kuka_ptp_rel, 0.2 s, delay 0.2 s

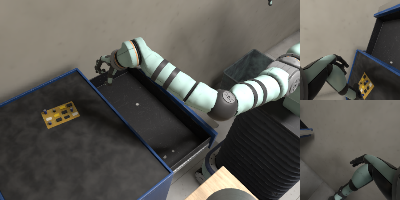R joints 142 50 -77 117 -112 109 -117, 343 3 1229, 0 0 -100, 100 0 0, 81, tips 13 -10 103, 18 89 104, 3 90 105. L joints -6 99 26 70 108 -70 -14, 437 712 1114, 6 47 -88, -99 12 0, 34, tips 13 -7 93, 13 -72 94, 5 -37 62. Torso joints 238. Camera -149 1050 1824, 45 -45 -77, -64 -77 7

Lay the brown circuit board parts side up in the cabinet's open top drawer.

R: PTP_REL {A1 -0.03, A2 0.13, A3 0.00, A4 0.07, A5 0.01, A6 -0.01, A7 -0.03}
L: PTP_REL {A1 17.56, A2 -6.37, A3 -8.29, A4 -10.03, A5 -6.11, A6 -2.62, A7 -8.67}
L: GRIP(34.3)
